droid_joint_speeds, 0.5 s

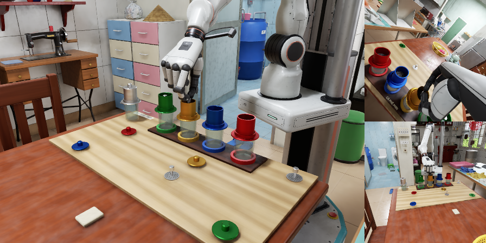R joints 7 -7 136 43 37 -93, 503 54 901, 3 2 -100, 82 57 3, 0, tips 24 52 155, 26 80 157, 9 64 89, -15 61 79, -31 59 72. Torso joints 434. Camera 902 832 1189, -41 -83 -38, -90 44 -1

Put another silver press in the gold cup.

[0.00, 0.01, 0.01, 0.03, -0.01, -0.02, 0.98, 0.000, -0.011, 0.003, -0.001, 0.015, 0.003, 0.000, -0.002, 0.013, 0.001, -0.003, 0.008, 0.000, -0.004, 0.008, 0.000]
